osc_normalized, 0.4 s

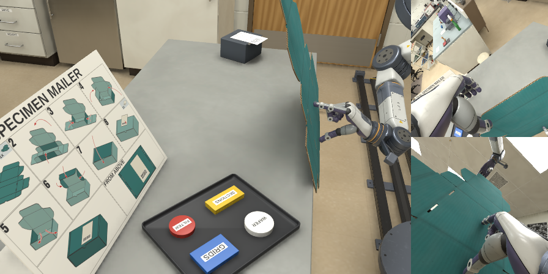R 515 38 776, 96 5 -28, 28 1 96, 72, tips 15 -12 122, 15 105 124, 6 44 75, -10 40 66, -21 39 60. L 672 129 1173, -17 -1 -99, -98 -4 17, 65, tips 15 -7 125, 21 -86 125, 4 -87 125, -12 -88 121, -28 -89 109. Base. Camera 564 1031 1374, 23 -79 -57, -96 -28 0

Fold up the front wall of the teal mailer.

[0.000, 0.000, 0.000, 0.000, 0.000, 0.000, -0.55, -0.001, -0.040, -0.015, 0.000, 0.000, 0.000, 0.000, 0.000, 0.000, 0.000, 0.000, 0.000, 0.000, 0.000, 0.000, -0.233, -0.012, -0.388, 0.000, 0.000, 0.000, -0.17, 0.000, -0.016, 0.000, 0.000, 0.013, -0.001, 0.000, 0.006, 0.000, 0.000, 0.009, 0.000, 0.000, 0.022, 0.001, 0.000, 0.000, 0.000]
